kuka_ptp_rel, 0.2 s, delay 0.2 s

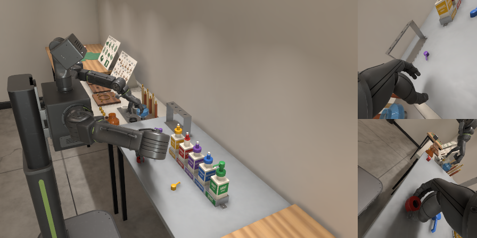R joints 94 54 -123 131 78 -30 -10, 342 -96 16, 0 -1 -100, 9 100 -1, 35, tips 13 13 104, 20 60 105, 6 61 106, -8 34 55, -18 33 50. L joints 83 81 -93 124 71 -47 20, 453 269 89, 0 0 -100, -87 50 0, 45, tips 12 -11 104, 20 -68 105, 5 -68 106, -8 -34 55, -18 -33 50. Torso joints 641. Base. Camera -46 -1177 829, 43 78 -45, 88 -47 4

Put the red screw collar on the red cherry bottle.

R: PTP_REL {A1 2.29, A2 0.92, A3 0.79, A4 1.07, A5 3.38, A6 -1.50, A7 -1.38}
R: GRIP(17.7)
R: SET_thumb({thumb_x 0.0, thumb_y 1.0, thumb_z -0.1})
R: SET_index({index_x -0.9, index_y -1.4, index_z -0.1})
R: SET_middle({middle_x 0.3, middle_y -2.9, middle_z -0.8})
R: SET_little({little_x -0.1, little_y 0.0, little_z -1.3})
L: GRIP(45.0)
